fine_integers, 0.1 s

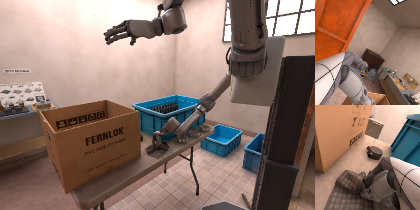R 584 44 21, 9 24 -97, 93 -36 0, 4, tips 16 34 136, 27 53 135, 7 56 136, -11 43 71. L 537 379 706, 92 -14 -37, -19 -98 -8, 104, tips 9 10 133, 25 -112 135, 7 -113 135, -11 -113 131. Base. Camera 60 908 612, 48 -84 -26, -87 -50 -1
58389,4382,2115,-24549,-16862,-3232,391,1570,3417,13585,2663,5281,13533,693,5576,13643,-1114,4323,7101,53741,37871,70575,25551,-3141,17393,10370,877,988,13310,2492,-11246,13485,652,-11254,13532,-1135,-11312,13133,0,0,0

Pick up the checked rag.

58412,4342,3116,-24545,-16854,-3220,0,1770,5217,12985,2363,4581,13233,593,4676,13243,-1114,4323,7002,53769,37886,70558,25557,-3149,17399,10370,877,986,13311,2493,-11248,13484,652,-11251,13532,-1135,-11312,13133,3,-1,-1
